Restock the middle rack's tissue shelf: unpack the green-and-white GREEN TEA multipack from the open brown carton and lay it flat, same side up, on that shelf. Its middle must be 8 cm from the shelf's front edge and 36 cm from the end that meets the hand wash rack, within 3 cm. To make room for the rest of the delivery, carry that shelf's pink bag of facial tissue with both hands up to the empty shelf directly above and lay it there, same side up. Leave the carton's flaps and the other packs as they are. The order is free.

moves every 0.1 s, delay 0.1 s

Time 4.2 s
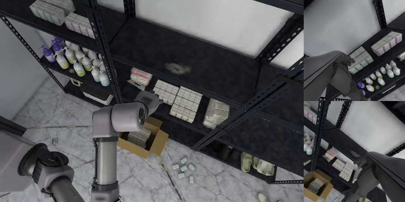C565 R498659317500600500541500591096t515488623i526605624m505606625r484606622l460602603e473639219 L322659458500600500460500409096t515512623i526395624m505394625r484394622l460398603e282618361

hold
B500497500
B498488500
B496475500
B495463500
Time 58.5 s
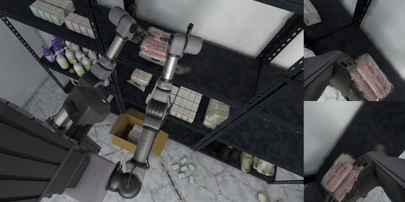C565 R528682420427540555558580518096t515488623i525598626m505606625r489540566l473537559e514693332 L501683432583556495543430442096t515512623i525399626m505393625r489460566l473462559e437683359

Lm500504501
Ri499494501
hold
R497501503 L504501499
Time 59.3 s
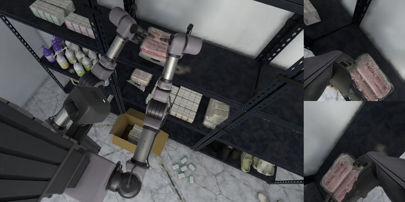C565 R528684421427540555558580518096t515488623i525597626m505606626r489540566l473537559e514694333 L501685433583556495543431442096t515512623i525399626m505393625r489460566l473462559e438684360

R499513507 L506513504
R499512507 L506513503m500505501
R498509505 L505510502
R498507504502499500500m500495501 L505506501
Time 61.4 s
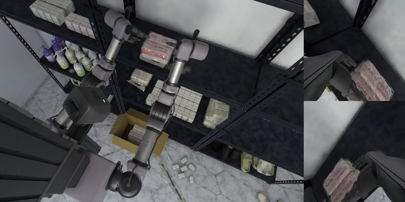C565 R537688419428539557559578522096t515488623i525593627m505606626r489540566l473537559e519699332 L494689439584555497542432440096t515512623i525407627m505394625r489460566l473462559e436695365

R502476496505502494500i501507498 L496479497512497500500
R500479497505502494500 L497480498511497499500
R500484497504502495500 L498486498508498499500
R500490498503501497500 L499491499505498500500
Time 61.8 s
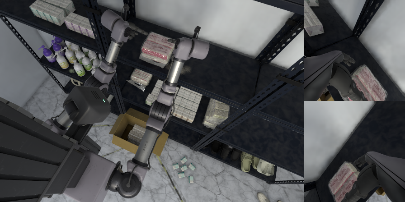C565 R538679417433541561566571525096t515488623i526603625m505607625r489540566l473537559e518697332 L492681438584554510545443431096t515512623i526395624m505394625r489460566l473462559e439699363

R500495499 L500495500
hold
hold
hold
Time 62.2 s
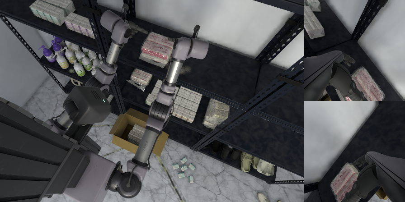C565 R538676417434541563568568527096t515488623i526602626m505607625r489540566l473537559e517697332 L492678438583554514546447429096t515512623i526395624m505394625r489460566l473462559e440699363

B497500500
B487500500
B472500500
B458500500
L499502498 B448500500
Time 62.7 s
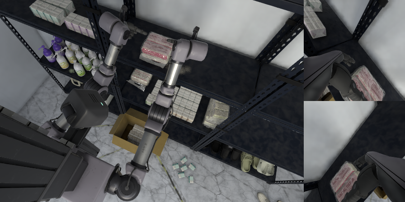C565 R536676412434541563568568527096t515488623i526602626m505607625r489540566l473537559e515697327 L490678434583553514546447429096t515512623i526395624m505394625r489460566l473462559e437699358

B442500500
B437500499
B439500499
R500499501 B443500500
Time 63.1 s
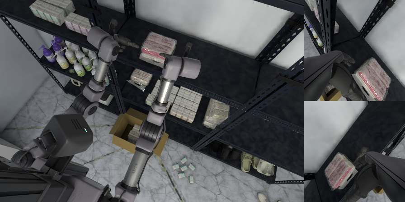C565 R527676390434541563568568526096t515488623i526602626m505607625r489540566l473537559e506697305 L480678412583554514546446429096t515512623i526395624m505394625r489460566l473462559e428699336

B453500500
B465500500
B478500500
hold
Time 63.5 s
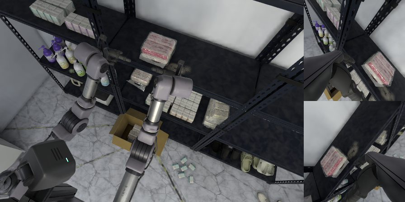C565 R518676371434541563568568526096t515488623i526602626m505607625r489540566l473537559e497697286 L472678392583554514546446429096t515512623i526395624m505394625r489460566l473462559e420699317

hold
hold
hold
hold
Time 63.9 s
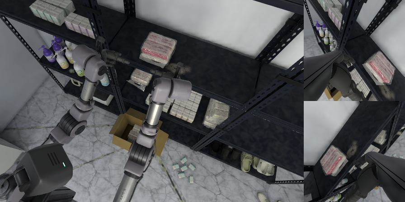C565 R518676370434541563568568527096t515488623i526602626m505607625r489540566l473537559e497697284 L471678391583554514546447429096t515512623i526395624m505394625r489460566l473462559e419699315

hold
hold
hold
hold
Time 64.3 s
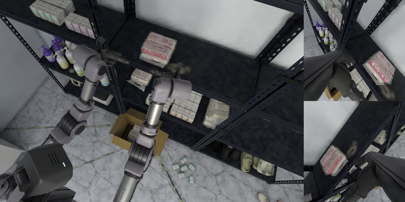C565 R518676370434541563568568527096t515488623i526602626m505607625r489540566l473537559e497697284 L471678391583554514546446429096t515512623i526395624m505394625r489460566l473462559e419699315

hold
hold
hold
hold
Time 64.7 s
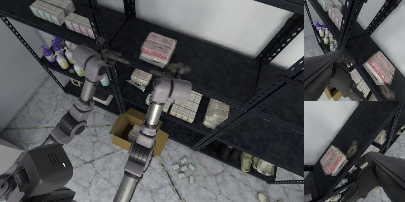C565 R518676369434541563568568527096t515488623i526602626m505607625r489540566l473537559e497697284 L471678391583554514546446429096t515512623i526395624m505394625r489460566l473462559e419699315

hold
hold
hold
hold
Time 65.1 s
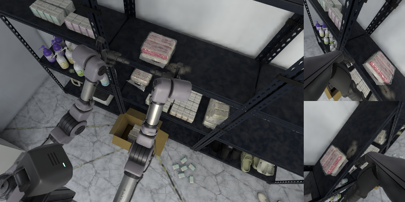C565 R518676369434541563568568527096t515488623i526602626m505607625r489540566l473537559e497697284 L471678391583554514546446429096t515512623i526395624m505394625r489460566l473462559e419699315

done
